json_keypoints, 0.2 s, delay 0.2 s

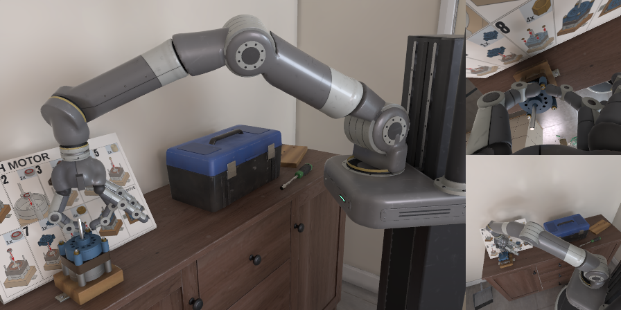R 756 62 116, -1 0 -100, -95 -32 1, 7, tips 0 -17 159, 30 123 157, 0 14 161, -30 124 157. Base. Camera 473 915 555, -7 -95 -31, -100 8 -3
{"arm": {"points": [756.4, 62.8, 236.1, 768.8, 66.9, 116.0, 742.8, 58.1, 116.1], "thumb": [0.0, -17.1, 159.2], "index": [30.3, 123.4, 157.0], "middle": [0.0, 13.7, 161.2], "ring": [-30.3, 124.4, 157.3]}, "base": [0.0, 0.0, 0.000]}

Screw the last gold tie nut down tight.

{"arm": {"points": [757.0, 62.2, 235.9, 765.7, 66.4, 115.9, 747.3, 58.7, 116.0], "thumb": [0.0, -11.3, 156.3], "index": [30.3, 121.4, 159.6], "middle": [0.0, 4.8, 156.9], "ring": [-30.3, 122.8, 158.9]}}
